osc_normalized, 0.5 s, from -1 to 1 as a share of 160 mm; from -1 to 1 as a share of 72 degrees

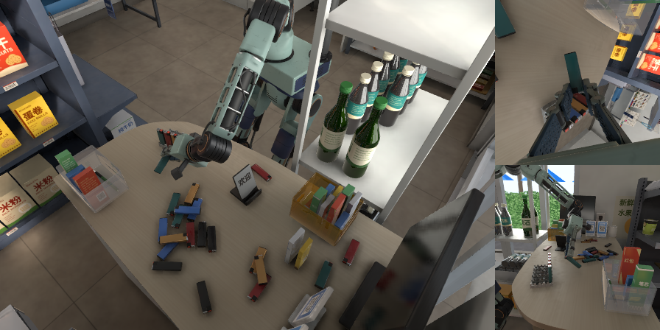R 593 100 81, 10 -75 -66, 57 -50 66, 22. Base. Camera 874 769 866, -43 -47 -77, -74 67 0

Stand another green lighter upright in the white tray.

[-0.043, 0.006, 0.055, -0.194, 0.512, 0.275, 0.80, 0.000, 0.000, 0.000]
